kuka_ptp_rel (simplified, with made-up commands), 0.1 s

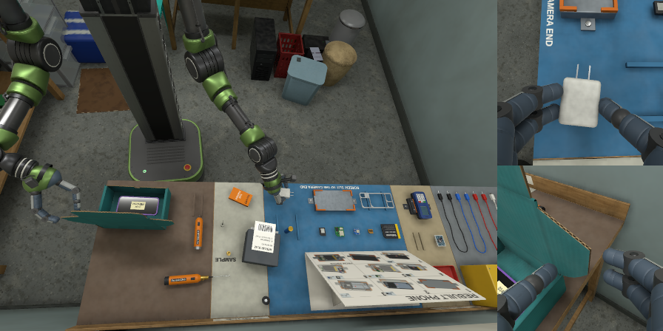R joints 16 -1 89 64 -86 16, 581 -176 163, 78 38 -50, 47 -88 8, 45, tips 0 -32 146, 12 30 146, -12 30 146. L joints 29 12 68 13 -32 118, 567 539 64, 11 52 -85, 98 -21 0, 34, tips 0 25 145, 12 -25 146, -12 -25 146. Torso joints 785. Base. Camera 819 251 958, -38 17 -91, 15 98 12

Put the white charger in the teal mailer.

L: PTP_REL {A1 -2.65, A2 -2.16, A3 3.44, A4 -2.39, A5 -0.30, A6 1.60}
L: GRIP(18.8)
